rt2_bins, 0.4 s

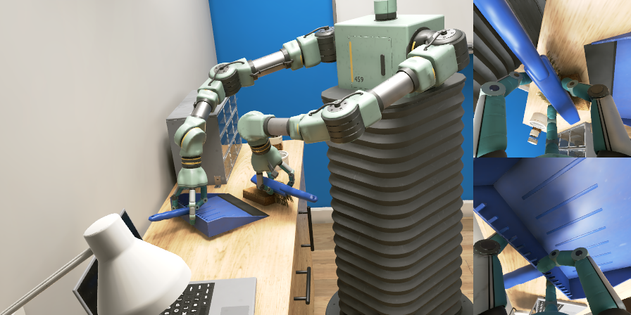R 634 -256 833, 18 8 -98, -46 89 -1, 70, tips 0 -58 147, -12 -7 115, -52 26 146. L 396 -145 876, -34 -13 -93, 93 7 -35, 58, tips 0 26 148, 38 -20 146, -37 -22 147. Camera 1325 1053 1542, -52 -78 -35, -80 59 -13

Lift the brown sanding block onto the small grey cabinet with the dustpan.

0 128 128 128 128 128 128 125 128 128 128 128 128 128 128 128 128 127 128 125 128 111 128 177 128 128 128 128 123 129 127 123 129
